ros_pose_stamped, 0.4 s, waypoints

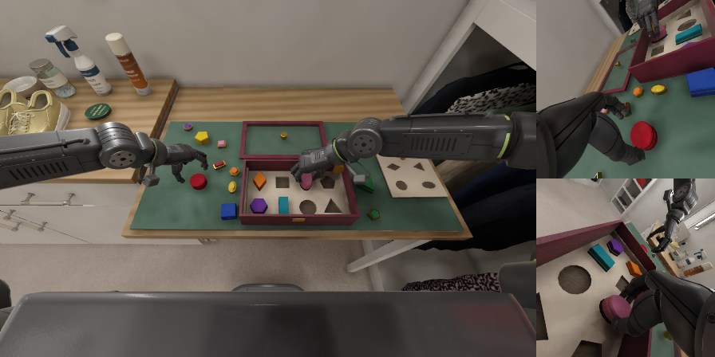R 436 -110 55, 14 0 -99, 1 100 0, 29, tips 13 18 104, 20 59 105, 5 60 105, -8 35 47, -18 35 43. L 443 211 70, 0 0 -100, -69 73 0, 58, tips 12 -4 105, 20 -74 105, 5 -75 105, -8 -33 55, -18 -33 50. Base. Head 0 57. Camera 123 0 540, 54 0 -84, 0 -100 0
right_pose: {position: {x: 0.4362, y: -0.1105, z: 0.0546}, orientation: {x: 0.004, y: 0.997, z: -0.001, w: 0.072}}
right_gripper: {position: 0.0285}
right_thumb: {thumb_x: 0.0125, thumb_y: 0.0184, thumb_z: 0.1041}
right_index: {index_x: 0.0200, index_y: 0.0593, index_z: 0.1053}
right_middle: {middle_x: 0.0051, middle_y: 0.0597, middle_z: 0.1051}
right_ring: {ring_x: -0.0083, ring_y: 0.0355, ring_z: 0.0474}
right_little: {little_x: -0.0184, little_y: 0.0348, little_z: 0.0427}
left_pose: {position: {x: 0.4430, y: 0.2113, z: 0.0699}, orientation: {x: 0.371, y: -0.929, z: 0.001, w: 0.001}}
left_gripper: {position: 0.0577}
left_thumb: {thumb_x: 0.0124, thumb_y: -0.0042, thumb_z: 0.1046}
left_index: {index_x: 0.0199, index_y: -0.0743, index_z: 0.1051}
left_middle: {middle_x: 0.0054, middle_y: -0.0745, middle_z: 0.1054}
left_ring: {ring_x: -0.0084, ring_y: -0.0334, ring_z: 0.0550}
left_little: {little_x: -0.0180, little_y: -0.0329, little_z: 0.0503}
base: {forward: 0.0000, left: 0.0000, turn_left: 0.000}
head: {pan: -0.001, tilt: 1.000}

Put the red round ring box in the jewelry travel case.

right_pose: {position: {x: 0.4362, y: -0.1112, z: 0.0540}, orientation: {x: 0.004, y: 0.997, z: -0.001, w: 0.072}}
right_gripper: {position: 0.0140}
right_thumb: {thumb_x: 0.0135, thumb_y: 0.0296, thumb_z: 0.1015}
right_index: {index_x: 0.0193, index_y: 0.0534, index_z: 0.1042}
right_middle: {middle_x: 0.0048, middle_y: 0.0540, middle_z: 0.1033}
right_ring: {ring_x: -0.0083, ring_y: 0.0347, ring_z: 0.0480}
right_little: {little_x: -0.0182, little_y: 0.0349, little_z: 0.0427}
left_pose: {position: {x: 0.4431, y: 0.2097, z: 0.0703}, orientation: {x: 0.371, y: -0.929, z: 0.001, w: 0.001}}
left_gripper: {position: 0.0575}
left_thumb: {thumb_x: 0.0124, thumb_y: -0.0045, thumb_z: 0.1046}
left_index: {index_x: 0.0199, index_y: -0.0745, index_z: 0.1051}
left_middle: {middle_x: 0.0053, middle_y: -0.0747, middle_z: 0.1054}
left_ring: {ring_x: -0.0084, ring_y: -0.0335, ring_z: 0.0549}
left_little: {little_x: -0.0182, little_y: -0.0333, little_z: 0.0497}
base: {forward: 0.0000, left: -0.0001, turn_left: 0.000}
